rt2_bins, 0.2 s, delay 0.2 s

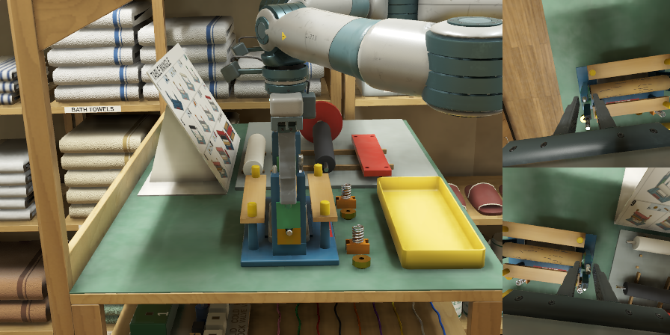R 715 -111 122, 0 0 -100, 6 -100 0, 32. L 699 138 123, 0 0 -100, 7 -100 0, 34. Base. Camera 639 1187 504, 11 -95 -31, -99 -10 -4

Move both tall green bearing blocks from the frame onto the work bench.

0 128 128 126 128 128 128 191 128 128 125 128 128 128 188 128 128 128
